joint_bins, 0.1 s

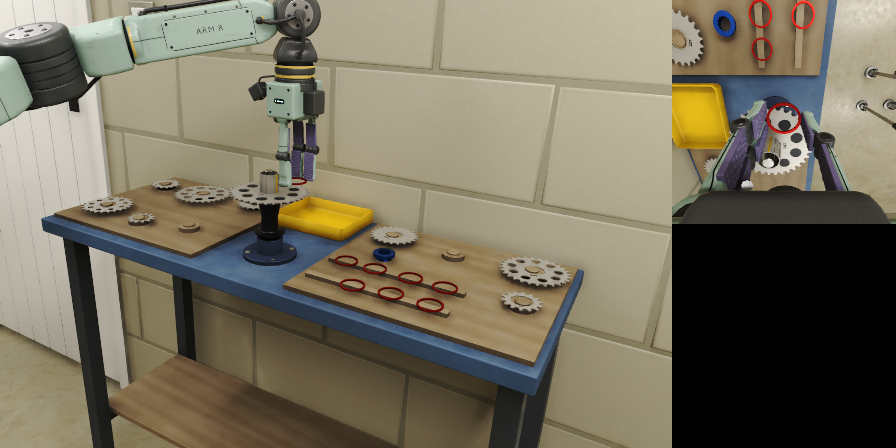R joints -12 108 89 56 -105 -100 44, 839 -195 175, 0 0 -100, -100 0 0, 40. Torso joints 618. Base. Camera 83 -711 424, 81 47 -35, 51 -86 3

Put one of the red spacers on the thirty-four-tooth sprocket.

124 128 126 125 130 126 135 77 128 128 128 128
